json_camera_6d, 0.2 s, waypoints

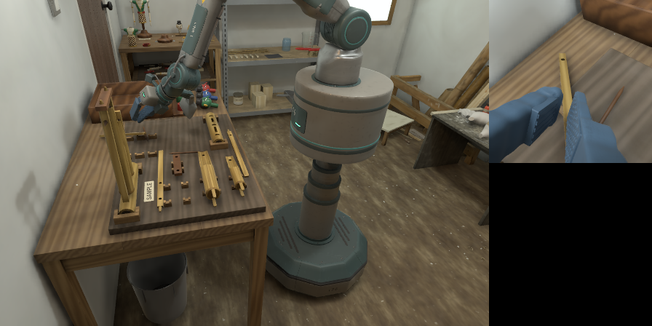R -362 -156 1090, -73 41 54, 60 1 80, 10. Base. Camera 1356, 2 -83 -56
{"arm": {"position": [-0.362, -0.156, 1.090], "rotation": [-0.325, -0.911, 0.254, 0.601, 0.009, 0.799], "gripper": 0.010}, "base": [0.000, 0.000, 0.000]}

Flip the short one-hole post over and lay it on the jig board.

{"arm": {"position": [-0.378, -0.158, 1.094], "rotation": [-0.118, -0.895, 0.429, 0.686, 0.239, 0.687], "gripper": 0.023}, "base": [0.000, 0.000, 0.000]}
